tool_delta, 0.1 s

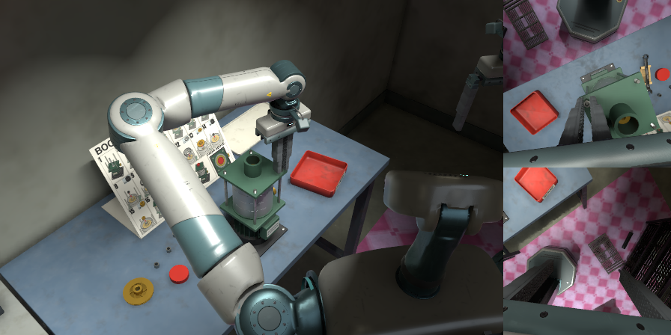R 548 669 854, 0 100 1, 99 0 14, 128. L 75 819 861, 0 100 1, -83 0 -55, 12. Base. Camera 1088, 0 69 72, 100 0 0

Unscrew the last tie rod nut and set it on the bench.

R500500500 L499501502500500413488 B500500500
